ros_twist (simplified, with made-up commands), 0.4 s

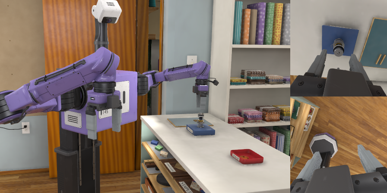R 415 -355 232, 0 0 -100, 0 -100 0, 94. L 274 546 150, 0 0 -100, -70 72 0, 60. Base. Camera 1087 -1041 506, -59 79 -17, 80 61 1

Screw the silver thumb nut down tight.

right_twist: {linear: {x: 0.000, y: 0.000, z: 0.000}, angular: {x: 0.00, y: 0.00, z: 0.00}}
right_gripper: {position: 0.094}
left_twist: {linear: {x: -0.047, y: -0.077, z: 0.121}, angular: {x: 0.01, y: -0.01, z: 1.77}}
left_gripper: {position: 0.081}
cmd_vel: {linear: {x: 0.000, y: 0.000}, angular: {z: 0.000}}
